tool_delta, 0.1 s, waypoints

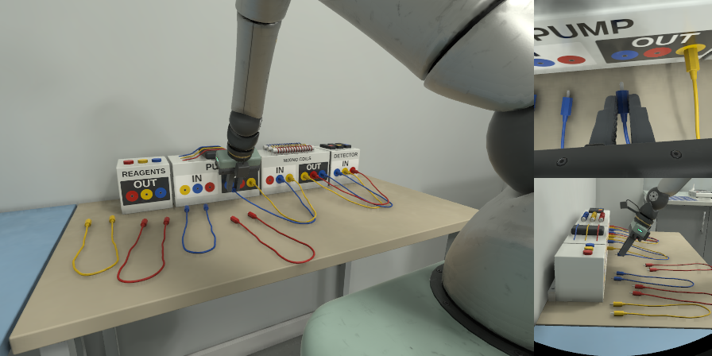R -95 231 782, -21 87 45, 91 0 42, 12. Camera 1072, 0 25 97, 100 -1 0

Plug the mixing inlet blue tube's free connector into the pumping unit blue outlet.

R518506510501500500488
